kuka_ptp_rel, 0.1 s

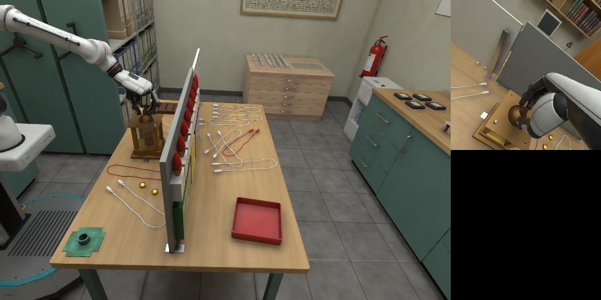R joints -4 9 103 -10 35 -5, 690 61 216, 3 2 -100, 100 2 3, 29, tips 21 41 176, 35 91 178, 9 91 177, -14 61 82, -32 59 75. Torso joints 471. Base. Camera 994 -990 753, 5 82 -57, 100 -2 6

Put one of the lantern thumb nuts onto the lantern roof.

GRIP(40.5)
SET_thumb({thumb_x 1.0, thumb_y -0.6, thumb_z 0.0})
SET_index({index_x 0.0, index_y -0.9, index_z 0.5})
SET_ring({ring_x 0.0, ring_y -1.1, ring_z 2.7})
SET_little({little_x 0.0, little_y -0.5, little_z 1.3})
